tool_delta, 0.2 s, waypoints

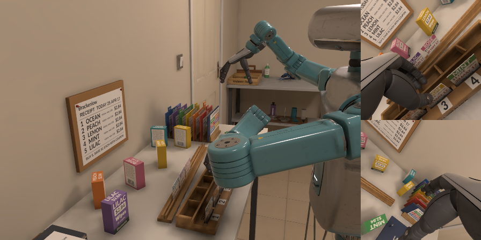R 227 231 1242, 0 100 0, -93 0 35, 96, tips 15 -12 123, 21 106 124, 4 106 125. L 119 469 894, -2 100 -2, 92 1 -39, 22, tips 15 -29 124, 21 -65 125, 4 -65 125. Base. Camera 1406, -1 30 95, 100 3 0

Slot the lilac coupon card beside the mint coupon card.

R500500500 L498456480499500495501t500500500i500500500m500500500
